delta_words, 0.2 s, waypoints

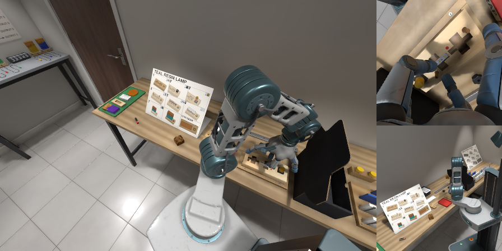R 383 614 339, 2 100 3, 46 -3 88, 19, tips 0 -18 157, 102 0 153, 0 20 158, -102 0 153. Base. Camera 699, 0 74 67, 100 0 0

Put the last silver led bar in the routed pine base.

R up 10 tipaway 0 close 1t500499500i500500500m500499500r500500500 B500500500
